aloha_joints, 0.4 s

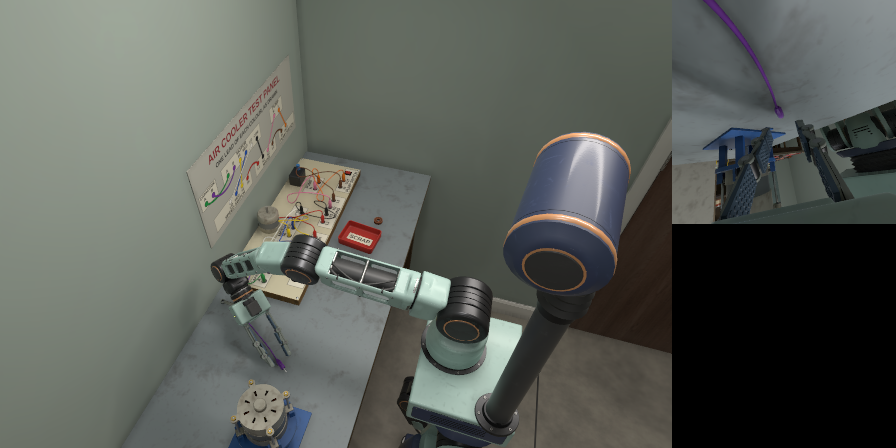R joints -1 80 -15 53 34 99 13, 480 54 51, -67 43 -61, -54 -84 -1, 42. Torso joints 428. Base. Camera 94 608 1245, 23 -65 -72, -95 -32 -2
[-0.010, 1.404, -0.254, 0.931, 0.587, 1.730, 0.227, 0.31, 0.428, 0.000, 0.000, 0.000]

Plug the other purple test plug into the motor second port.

[0.008, 1.485, -0.246, 0.833, 0.590, 1.739, 0.241, 0.14, 0.428, 0.000, 0.000, 0.000]
